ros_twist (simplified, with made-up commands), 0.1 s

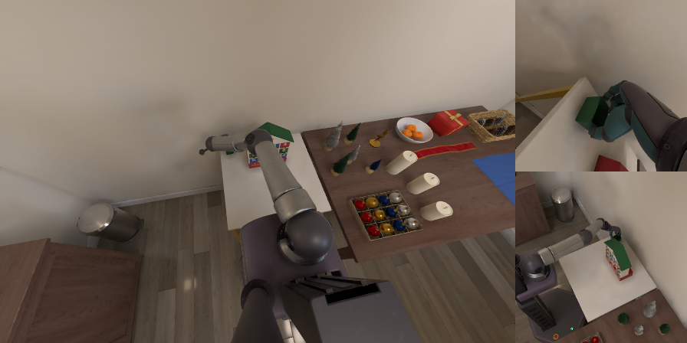R 725 203 42, 4 -42 -91, 99 11 0, 36, tips 15 11 124, 15 80 125, 7 44 69, -10 40 61, -21 40 55. Base. Camera 9 143 935, 49 -9 -87, -19 -98 0

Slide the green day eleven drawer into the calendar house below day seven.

twist: {linear: {x: -0.113, y: 0.000, z: 0.080}, angular: {x: 0.00, y: 0.00, z: -0.62}}
gripper: {position: 0.021}
thumb: {thumb_x: 0.000, thumb_y: 0.000, thumb_z: 0.000}
index: {index_x: 0.000, index_y: 0.000, index_z: 0.000}
middle: {middle_x: 0.000, middle_y: 0.000, middle_z: 0.000}
ring: {ring_x: 0.000, ring_y: 0.000, ring_z: 0.000}
little: {little_x: 0.000, little_y: 0.002, little_z: -0.009}
cmd_vel: {linear: {x: 0.000, y: 0.000}, angular: {z: 0.00}}
